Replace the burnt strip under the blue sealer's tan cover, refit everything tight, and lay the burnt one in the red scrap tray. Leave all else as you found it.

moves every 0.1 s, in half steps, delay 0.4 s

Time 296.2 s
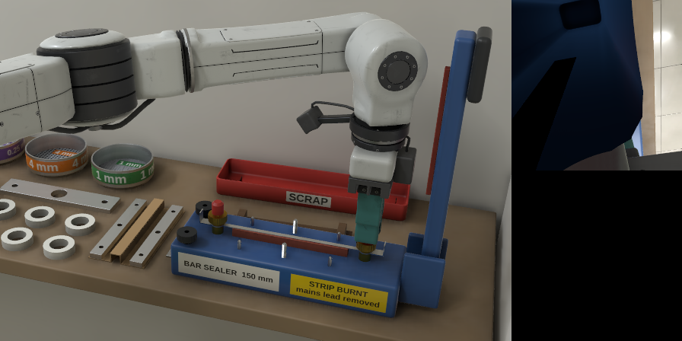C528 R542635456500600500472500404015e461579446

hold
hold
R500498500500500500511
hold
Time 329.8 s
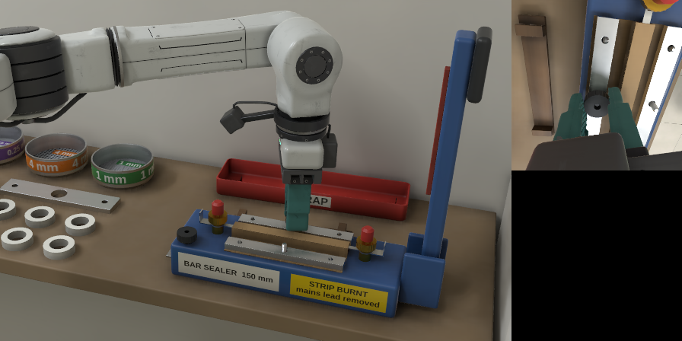C528 R521639470500600500492500400025e439582456

R498500502500606500510
R498500502500564500506
R498500502502514500500
R498500502502456500500
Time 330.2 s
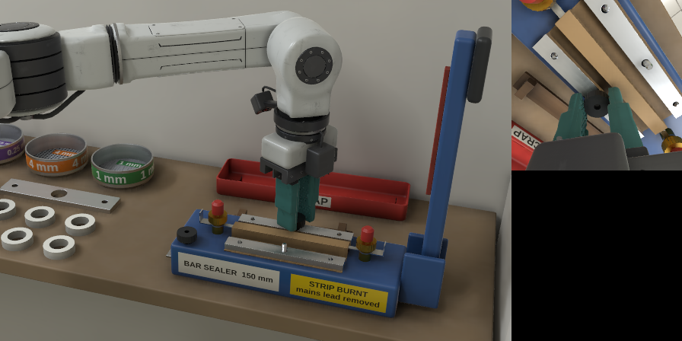C528 R521639470500600500421500438025e439581456

R498500502500410500500
R500498500500390500500e502502500
R500498498500386500500
R500498498500386500500
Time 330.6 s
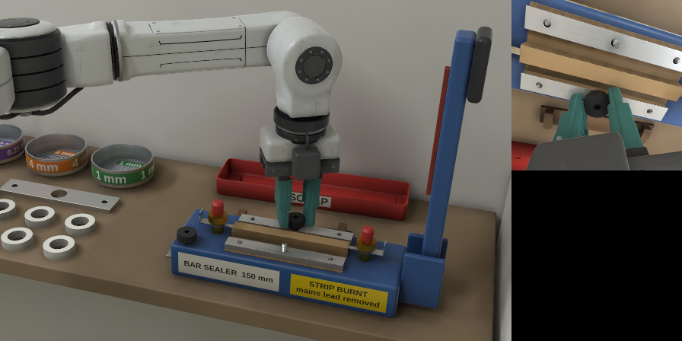C528 R521639470500600500402500481025e439580456

R500500500500386500500e500506498
R502500500500386500500
R500498500500388500500e502500500
R500500500500388500500
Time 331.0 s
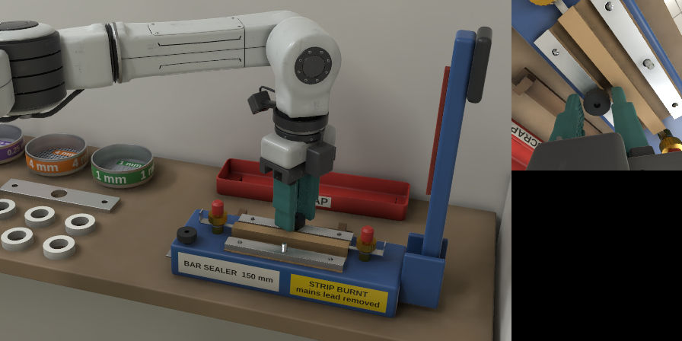C528 R520639471500600500439500421031e439581456

R500498500500386500500
R500498498498386500500e500508498
R500500498498388500500
R500500500500388500500e502502500
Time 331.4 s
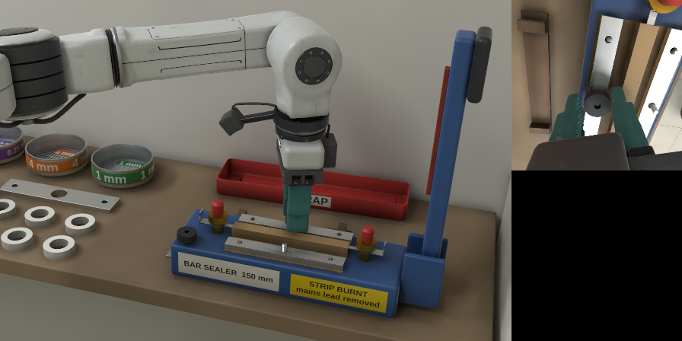C528 R520639471500600500517500402031e439582456

R500500500500386500500
R500496500500386500500
R500498500500388500500e500510498
R500500500500388500500
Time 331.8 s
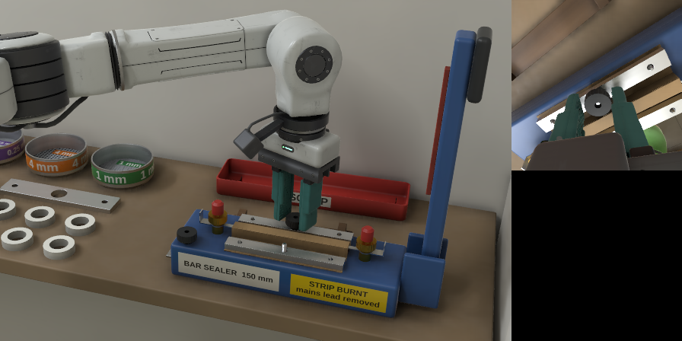C528 R520639471500600500584500446031e439584455

R500500500500386500500e498508498
R500500498500386500500
R500498498500394500500
R500500500500434500500e500502500
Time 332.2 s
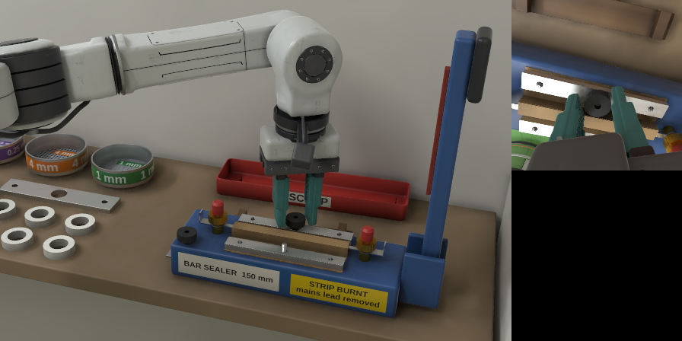C528 R520639471500600500597500526031e440585455

R500500500500476500500
R500498500
R500498500500500500500
hold
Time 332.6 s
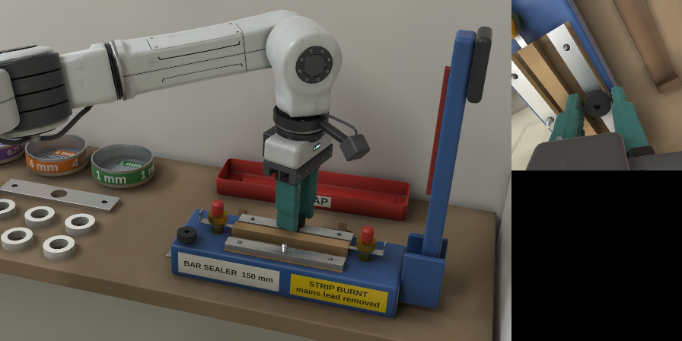C528 R520639471500600500547500588031e440588455

R500500500500502500483
R500500498500504500500
R500500498500528500500
R500498500500570500500
R500498500500602500500
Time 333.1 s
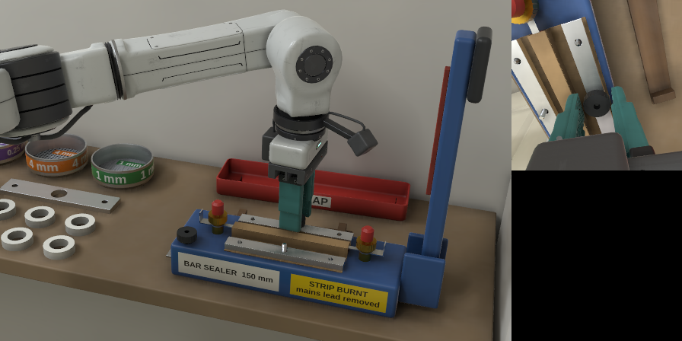C528 R520639471500600500538500593031e440587455

R500498500500612500500e498486502
R500498500500612500500
R500498500500612500500
R500500500500614500500e498488502
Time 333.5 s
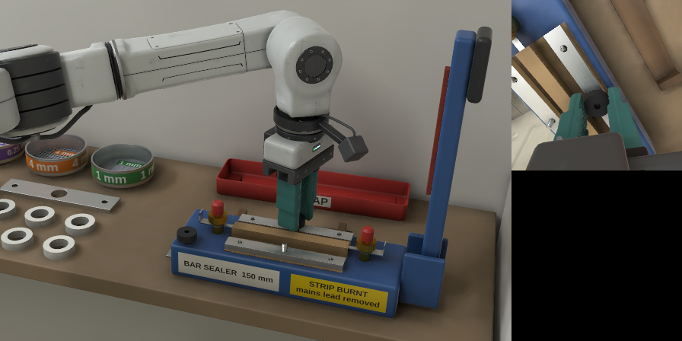C528 R520639471500600500567500575024e440587455

R500500500502614500500
R498500500502614500500
R498500500500614500500
R498500500500612500500e500492502
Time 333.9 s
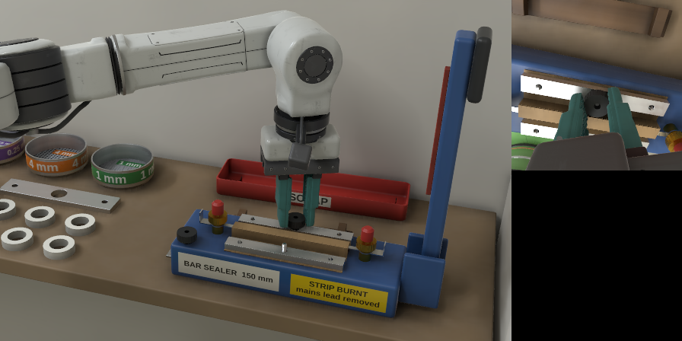C528 R520639471500600499600500502024e440585455

R498500500500612500500
R498500500500598500500
R498500500500572500500
R498500500500554500500e500492502
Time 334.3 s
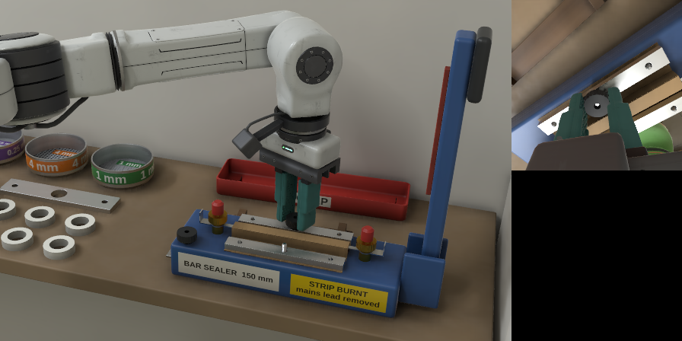C528 R521639471500600500568500427024e439584455

R498500500500546500500
R498500500500544502500
R498500500500544502500
R498500500500544500500
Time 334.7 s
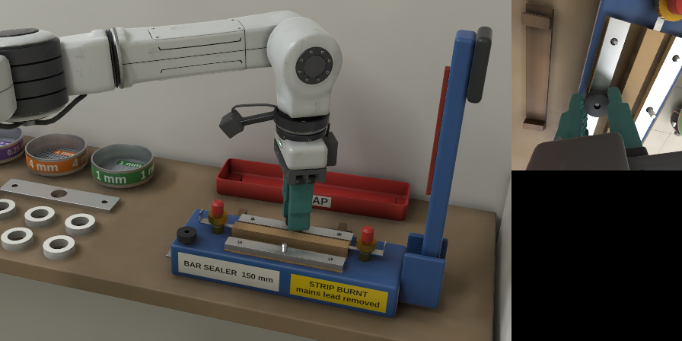C528 R521639471500600500512500401024e439583456

R498498500500546500500
R498498500500546500500
R498498500500546500500
R500498500502538500500e502490502
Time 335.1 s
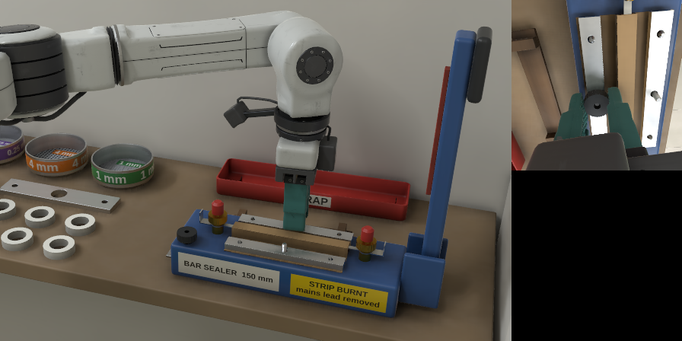C528 R521639470500600500479500402024e439582456

R500500500500490500500
hold
hold
hold
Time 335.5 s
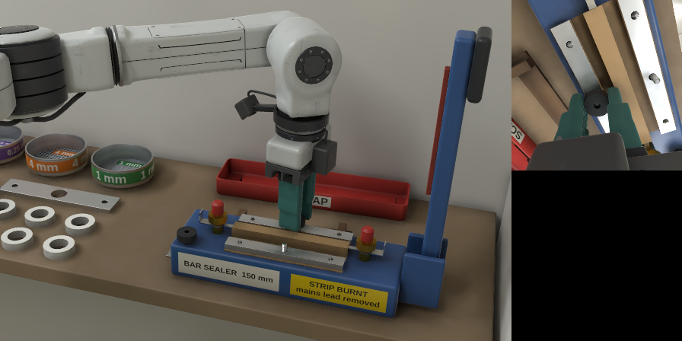C528 R520639471500600500449500414024e439582456

hold
R500500500500508500500
R500500500500520500500
R500500500500526500500
R500500500500524500510
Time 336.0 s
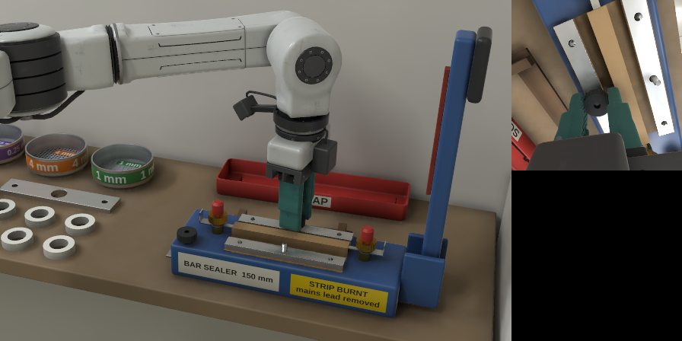C528 R520639471500600500455500411024e439581456

R500500500500516500500
hold
hold
hold
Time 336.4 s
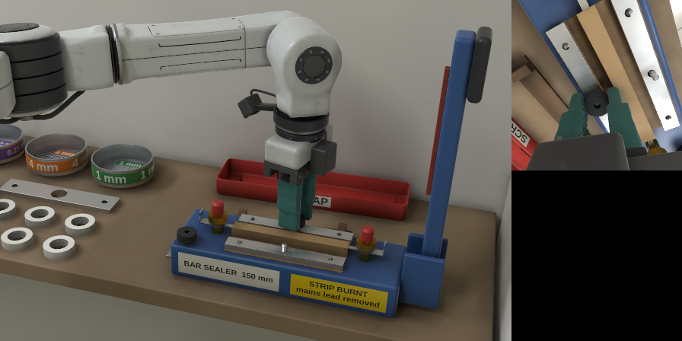C528 R520639471500600500444500417024e439581456

hold
hold
hold
R500480498500496500500
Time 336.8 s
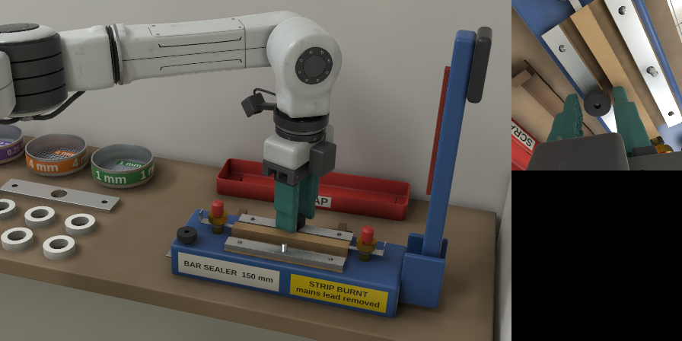C528 R520639471500600500440500420034e439581456

R496462498500486500500
R478454496500460500500
R457460494500434500500
R443472491500414500500
R435488487500404500500e433504514
R433496488498400500500e431510510
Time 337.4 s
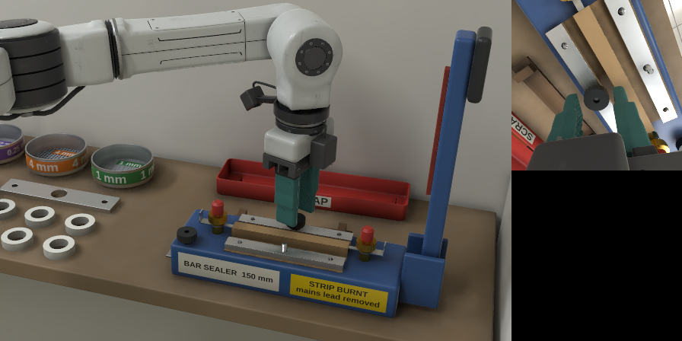C528 R520635470500600500444500417034e439580456

R433498488498398500500e436510507
R433500488498398502500
R433502486498398502500
R433508488500402500500
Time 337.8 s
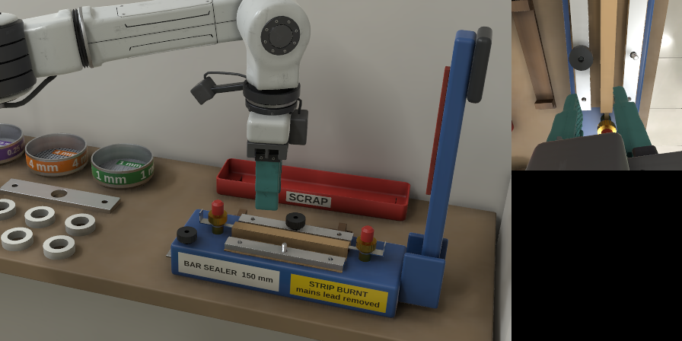C528 R509630469501600500499500400034e427579459

R437518487500410500500e439524495
R455526492498430500500
R475528494498452500500
R490520497500476502500
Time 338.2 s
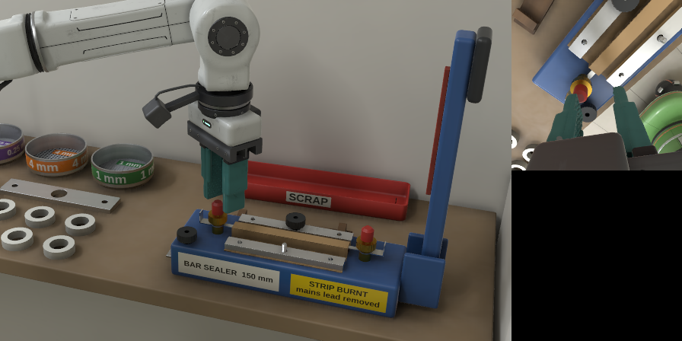C528 R495630466500600500567500426034e413583460

hold
R502500500500500500500
hold
R500500500
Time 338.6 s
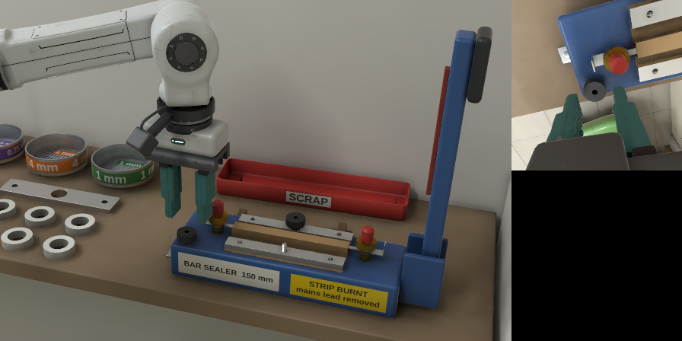C528 R485635464501600500595499469034e403588459

R500506500
R500520500
R500528500
R500530500
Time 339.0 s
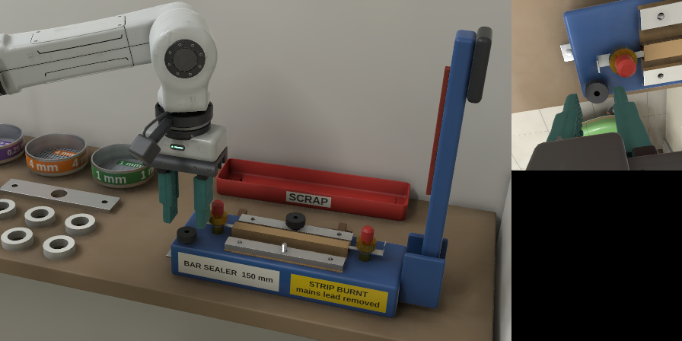C528 R485636464500600500596500473034e403589459

R500522500
hold
hold
R500500500500500500466
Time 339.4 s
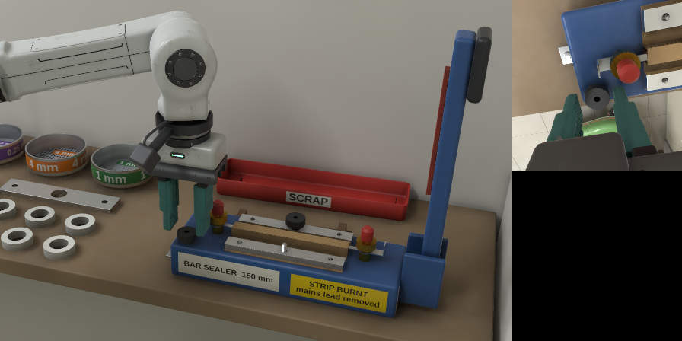C528 R485639464500600500596500472034e403591458

hold
hold
hold
hold
hold
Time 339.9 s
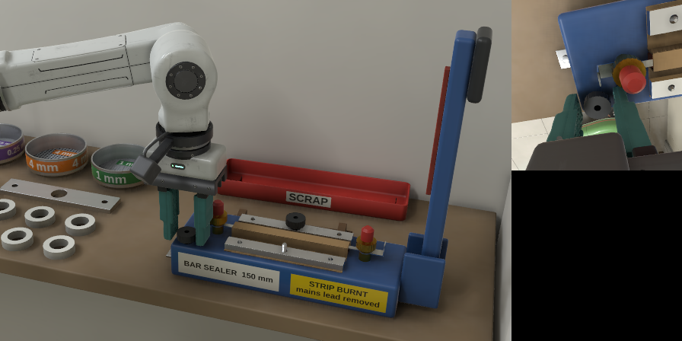C528 R485642464500600500596500472034e403593458

hold
hold
R500478500
R502456498500496500500
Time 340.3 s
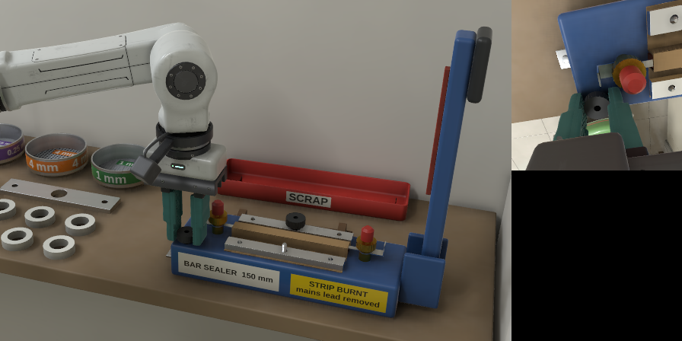C528 R485642464500600500596500472025e403593458

R516442495500472500500e517464509
R533442491500446500500e535442513
R559456487500418500500e559450511
R579476481500400500500e577478504
R586490477500394500500e586496497
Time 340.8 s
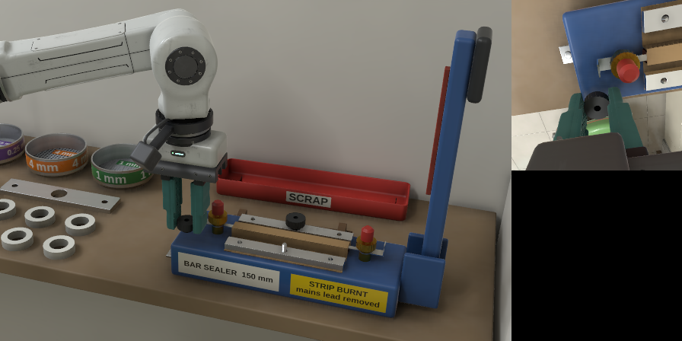C528 R485636464500600500597500476025e403591458

R584498477500394500500e584506491
R581510479500398498500e579512487
R575520482500410498500e569516484
R549532488502436500500e545520486
